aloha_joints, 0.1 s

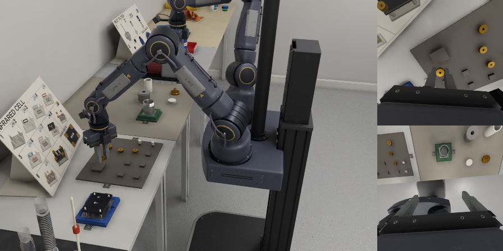R joints -26 -1 -1 105 -18 86 28, 329 -174 314, 0 0 -100, 0 -100 0, 110. L joints -14 42 -26 92 -4 47 143, 512 248 63, 1 0 -100, -56 -83 0, 19. Torso joints 481. Base. Camera -25 1389 900, 17 -85 -50, -98 -20 1
[-0.241, 0.737, -0.451, 1.599, -0.068, 0.816, 2.495, 0.18, -0.452, -0.023, -0.013, 1.831, -0.316, 1.493, 0.489, 1.00, 0.481, 0.000, 0.000, 0.000]

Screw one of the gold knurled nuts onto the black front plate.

[-0.223, 0.678, -0.577, 1.670, 0.013, 0.788, 2.709, 0.09, -0.452, -0.023, -0.013, 1.831, -0.317, 1.493, 0.490, 1.00, 0.481, 0.000, 0.000, 0.000]
